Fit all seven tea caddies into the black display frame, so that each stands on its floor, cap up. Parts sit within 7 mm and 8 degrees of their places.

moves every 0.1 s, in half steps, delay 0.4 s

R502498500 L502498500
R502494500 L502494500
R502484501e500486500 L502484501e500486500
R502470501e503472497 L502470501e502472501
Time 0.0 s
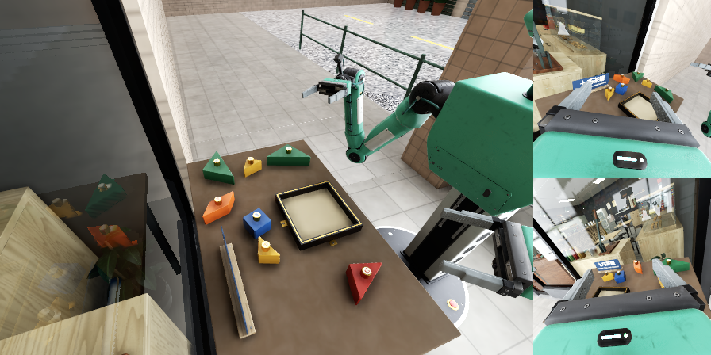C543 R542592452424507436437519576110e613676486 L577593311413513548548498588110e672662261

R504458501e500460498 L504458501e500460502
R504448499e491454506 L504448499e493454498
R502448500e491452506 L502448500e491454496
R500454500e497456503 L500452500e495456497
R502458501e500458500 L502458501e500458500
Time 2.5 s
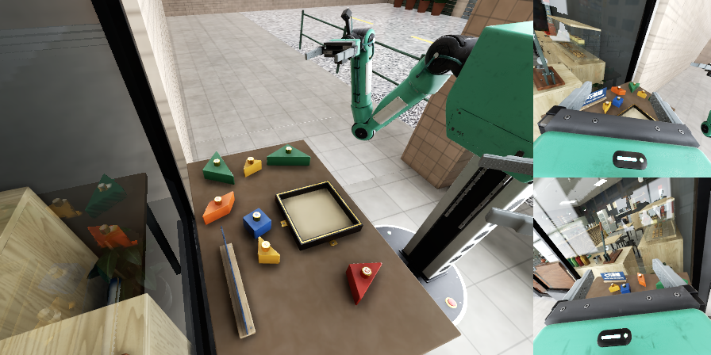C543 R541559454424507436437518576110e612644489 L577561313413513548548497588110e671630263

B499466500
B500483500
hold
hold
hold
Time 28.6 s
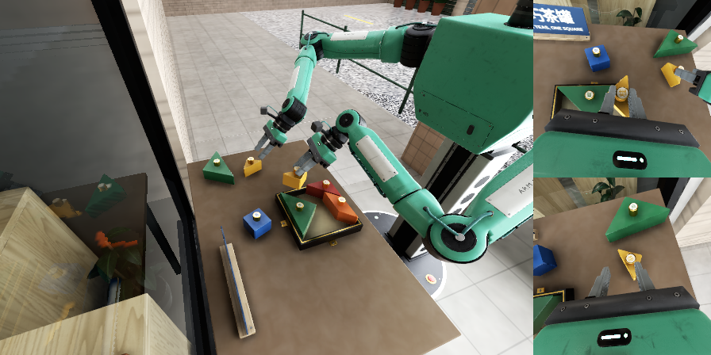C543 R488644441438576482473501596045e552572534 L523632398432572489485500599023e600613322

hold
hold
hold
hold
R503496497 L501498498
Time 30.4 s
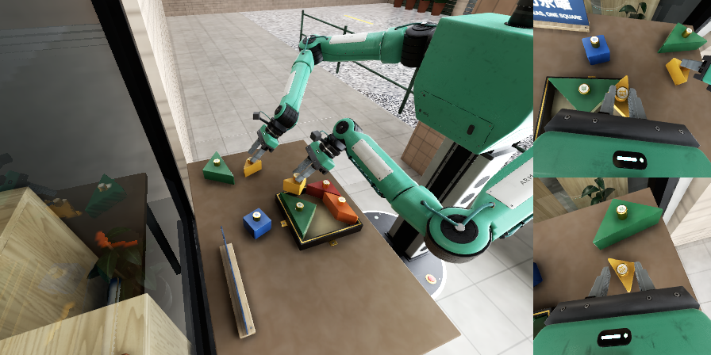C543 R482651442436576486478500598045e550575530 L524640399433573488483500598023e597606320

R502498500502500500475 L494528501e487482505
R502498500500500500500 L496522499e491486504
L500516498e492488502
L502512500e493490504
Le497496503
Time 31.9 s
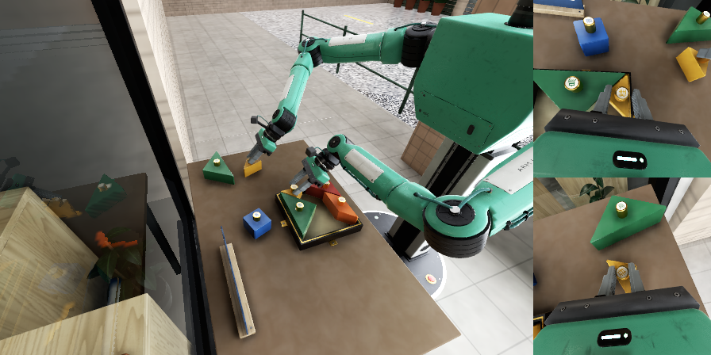C543 R480654442436576486479500598023e549576529 L522653399433573488482500598038e592598320

R556428452500470500500e500468508 L462464452500528500500e511452444
R566446441500466500500e497474503 L449484440500532500500e517456442
R570464438500464500500e495484497 L442498438500532500500e519466450
R571472438500462500500e494490493 L440500440500532500500e516468457
R570476438500462500500e491490490 L443500442500532500500e512466466
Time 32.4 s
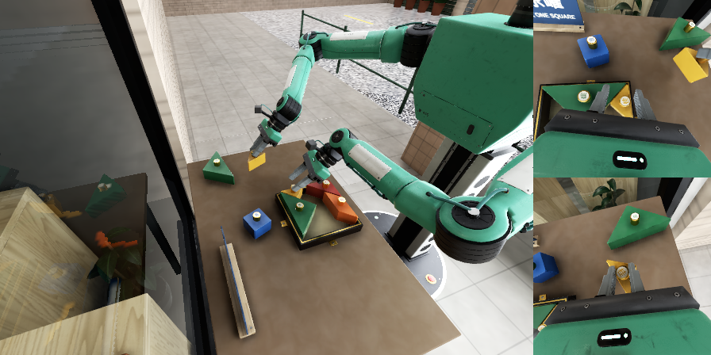C543 R486639436439576479468500595023e550572532 L519643394431573495492500600046e593593314

R572480440500464500500e488490482 L442500440500534500500
R573482437498464500500 L447502443500532500500
R573486437498462499500 L458508453500526500500
R574490439500462498500 L469510466500518500500
R574492441500462500500e480490468 L486514483500510500500
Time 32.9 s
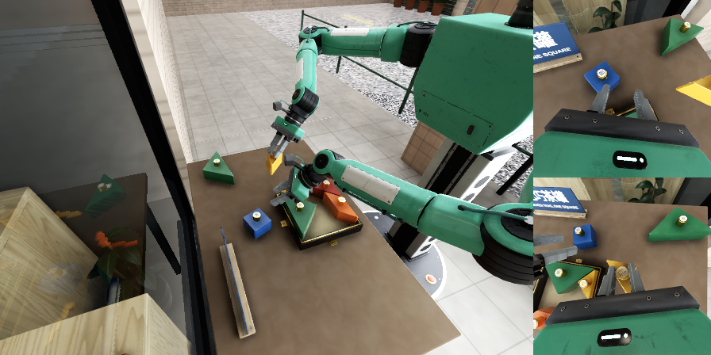C543 R505631420449576459437500578023e549567531 L503643378434573516523500597046e597582301

R574496441500464500500e478494460 L497510495
R574500441500464500500e477496456 L501506498
R574506441500464500500e476498452
R574510441500462500500e477502446 L504500501
R569516446500466500500e478504452
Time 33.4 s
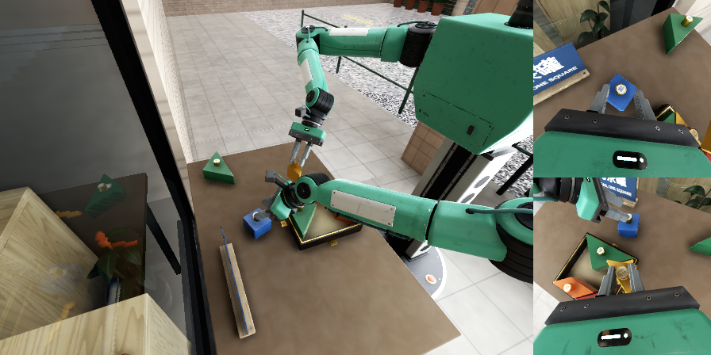C543 R525628403467576444414500551023e545565525 L493646368438573527540500592046e597576299

R561522455500470498500e482506449
R546522468500478500500e487508462
R527518483498488500500e493506479
R513514493498494500500e497508488
R504506499500498500500e499504496
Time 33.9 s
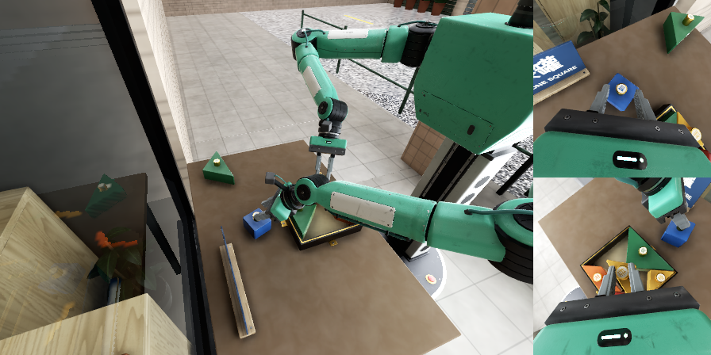C543 R544632387487576437402500520023e539565512 L493647368438573527540500592046e597577299

hold
R502498500
hold
hold
hold
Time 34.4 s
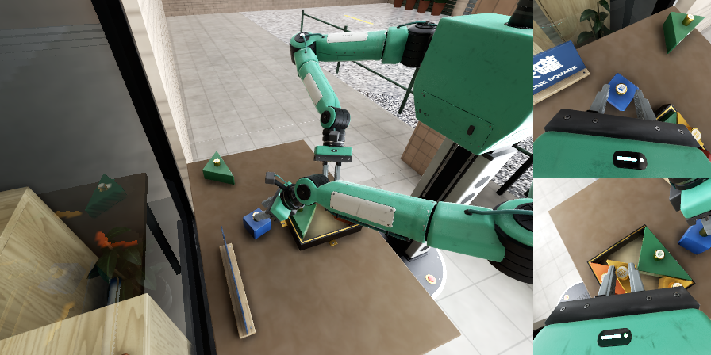C543 R549636384493576435401500511023e537567507 L493647368438573527540500592046e597577299

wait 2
R502500501
L502498501
hold
R502498501
hold
R502500500 L502500501
R500514500 L497514503
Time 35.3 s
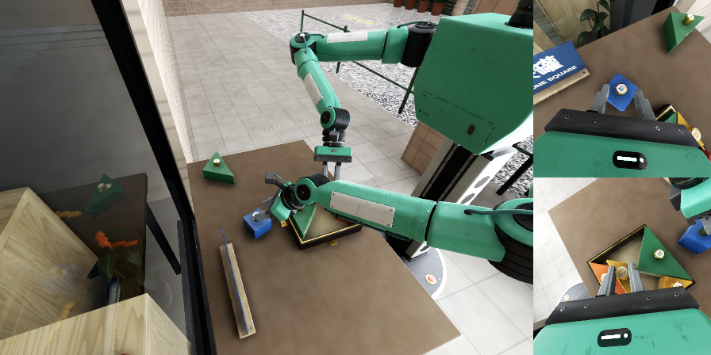C543 R549636384493576435401500511023e537567507 L493647368438573527540500592046e597577299

R500528500 L491528504
R502534500 L487534505
R502532500 L487532505
R504532501 L491520504
R506530501 L499508502500500502460
R506528501e500514492 L502500500500500502460
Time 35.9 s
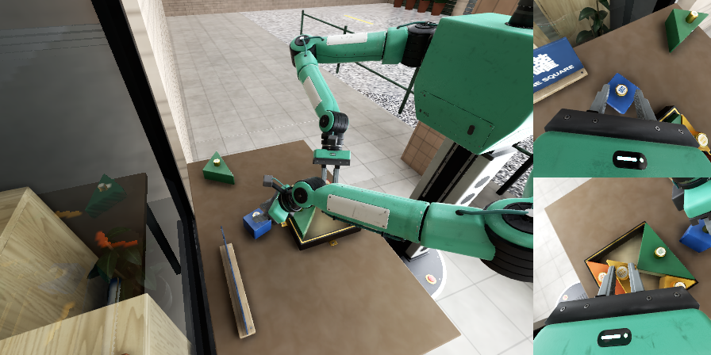C543 R549641384493576435401500511023e538570507 L492651369438574527540500592046e596579301

R506522501 L502498500500500500468
R506518501 L502498500
R504512501
R502506500
hold
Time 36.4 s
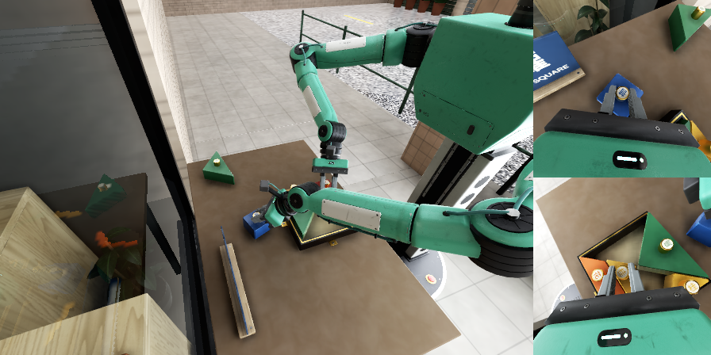C543 R549650384493576435401500511023e538576506 L490655370438573528540500591024e595582304

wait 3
R502500500500498500515
hold
R502500500500500500500
hold
R499486506
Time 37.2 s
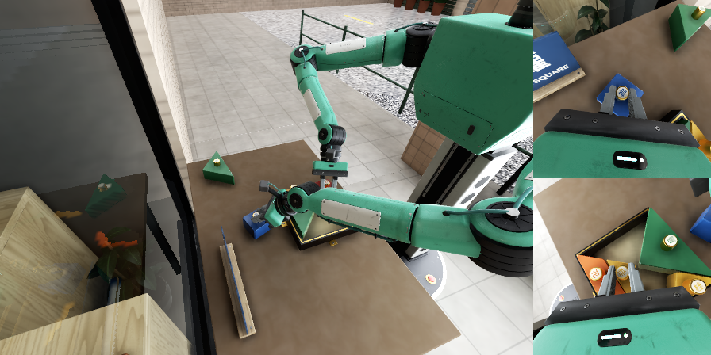C543 R549652384493576435401500511023e539578506 L490655370438573527540500592024e595582304

R493462514
R474450527500502500508 L504482501
R446452542e503434540 L507456502500498500500e498472492
R426464551498502500500e508430541 L518428508500496500500e500460484
R416484551498504500500e508444533 L537412516500492500500e507460476
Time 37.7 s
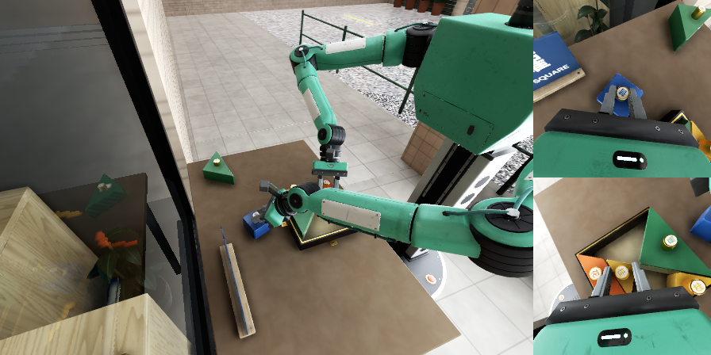C543 R549651385493576435401500510038e539577506 L489655370438573528540500591024e595582304

R411496550500504500500 L554412526500486500500e510466475
R409498550500504500500 L570424537500482500500
R409498549500504500500 L580438543500478500500
R411500550500504500500 L585450545500476500500
R411502550500504500500 L592460548500476500500e494498508
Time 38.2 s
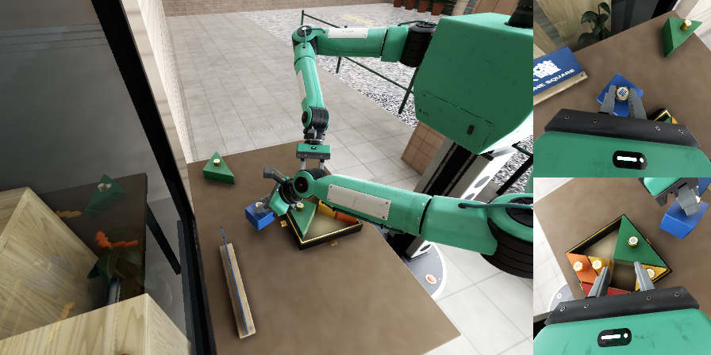C543 R533642396492575435401500512046e541562517 L493642372437573525537500593024e596575300

R411502550498504500500 L594472549500476500500e488504517
R409500549 L596486551500474500500e482514527
R411500548500504502500 L596506549500474500500e478530538
R413500548500504502500 L580530541500478500500e481538540
R410498546499504502500 L554554526502486500500
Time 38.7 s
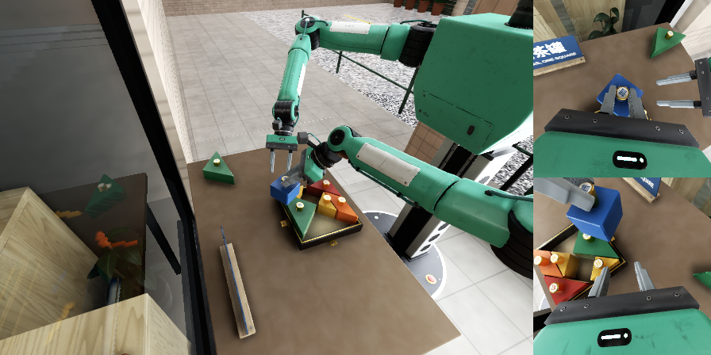C543 R507642410490575435401500516046e544558523 L515626383433573512518500598024e597572297

R408500547 L528556514500494500500
R409500549500504500500 L513540503500498500500
R413500548500504500500 L506518501
R409498549500504502500 L504506499
R416502545499504502500
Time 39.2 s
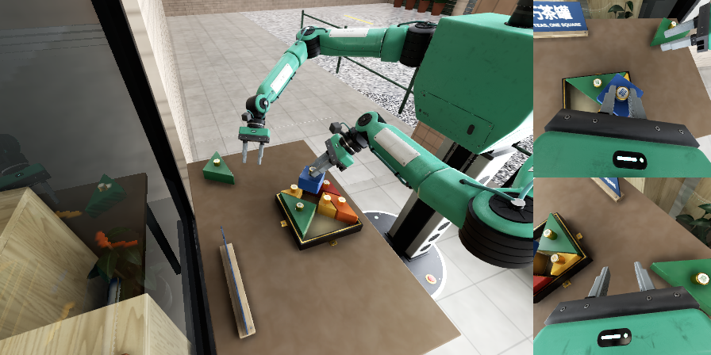C543 R481642424487574434402500520046e546567526 L536631395432573498497500600024e593580306

R429508538499504502500 L502500500
R449512527500504502500
R473512515
R491508506
R500504500
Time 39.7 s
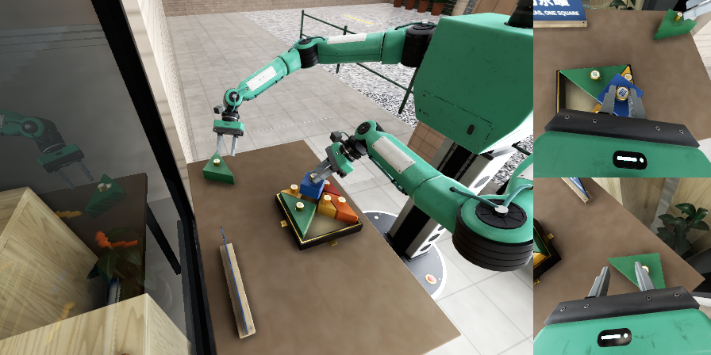C543 R456643437485573434403500522046e542574518 L537637395432573498496500600024e594584307

R502500500
hold
hold
hold
hold
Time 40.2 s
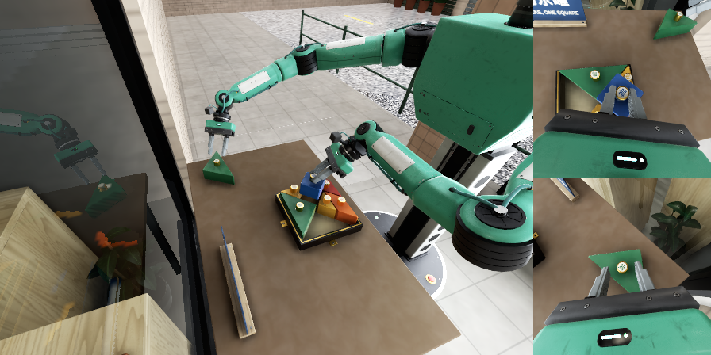C543 R448646442484573434403500524046e541578511 L537637395432573498496500600024e594584307

R504496499
hold
R504496499
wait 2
R502510491 L503504497
R502526483 L503512495
R501532479 L501520496
R500526482 L501526498
R499516488 L504528499
R502506493500500500460 L504528499e501512506
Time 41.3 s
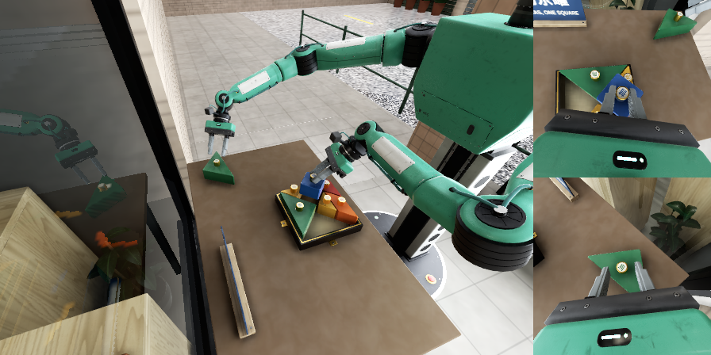C543 R448647441483573434403500524046e540579510 L537638395432573498496500600024e594584307

R504498499500500500460 L504530499
R504496499500500500468 L502530500
L502528500
L504524499
L504516499
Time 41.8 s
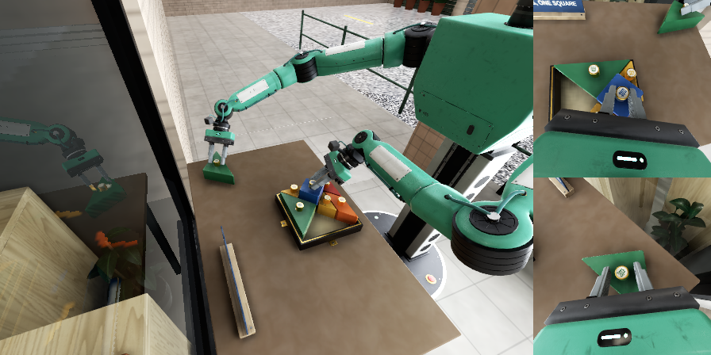C543 R447654437484573434403500524032e540583504 L537645395432573497496500600024e595588308

L501512498
hold
L504500499
hold
hold
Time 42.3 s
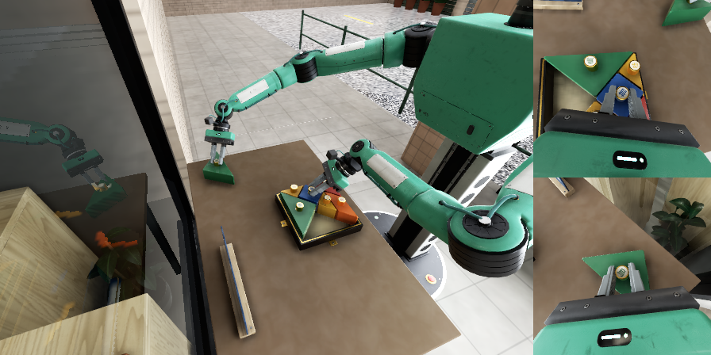C543 R447654437484573434403500524024e540583504 L537653395432573498496500600024e596593309

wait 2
L502500500500498500514
hold
L502498500500500500500
hold
R506480499 L507484494
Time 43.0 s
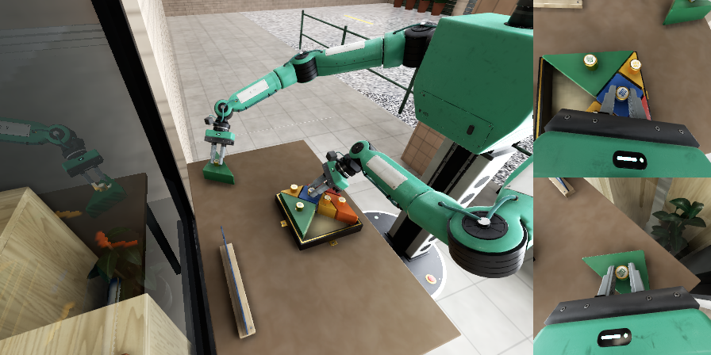C543 R447654437484573434403500524024e540583504 L537654395432573497496500600024e596593309

R507456496500502500500 L516460490e498474484
R518432488500510500500 L531442474500504500540
R537418475500518500500e507436556 L545438448500506500540
R553426463500526502500e506424552 L552448426500508498539
R565448452502532501500e506422535 L555464413500510498500
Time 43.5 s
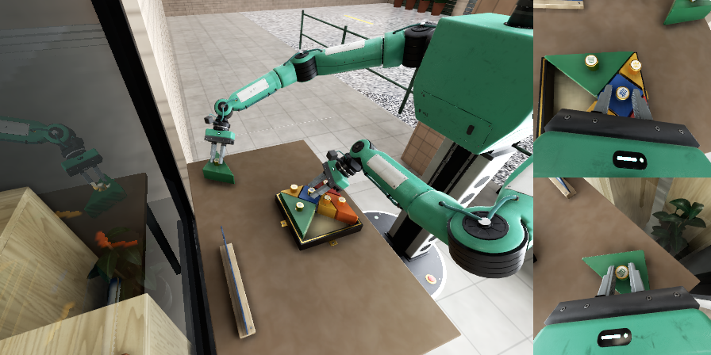C543 R447652437484573434403500524024e540582505 L538652394432573497496500600038e596593308

R566470451500532498500e501426514 L549478414500510498500
R558482457498528499500 L541486429500508498500
R549490466500524498500 L535488440500506500500
R544494471500522498500e486428458 L534488445500506500500
R542492471500520498500e492448467 L531488447500506498500
